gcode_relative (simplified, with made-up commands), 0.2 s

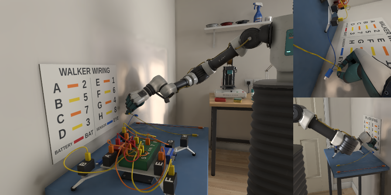R 466 -647 107, 24 -63 -73, 97 23 13, 2, tips 15 35 124, 16 58 126, 7 45 64, -10 43 57, -22 41 51. Base. Camera 1060 4 324, -74 -65 -16, -66 75 -4

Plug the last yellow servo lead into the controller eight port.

G91 G1 X14.2 Y6.4 Z41.2 A4.5 B-3.0 C-5.2 S0.0
